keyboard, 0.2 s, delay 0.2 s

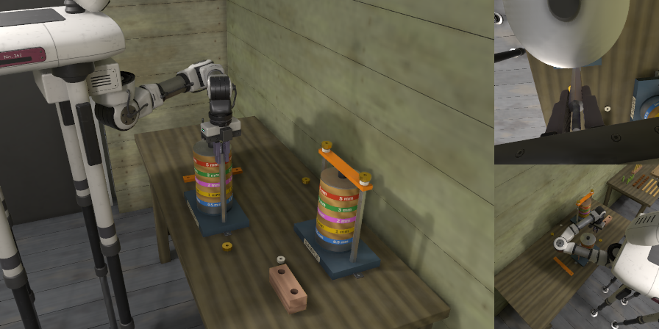R -78 650 1206, 0 100 0, 88 0 48, 16. Base. Camera 1673, 0 49 87, 100 0 0

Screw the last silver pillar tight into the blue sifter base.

> x16
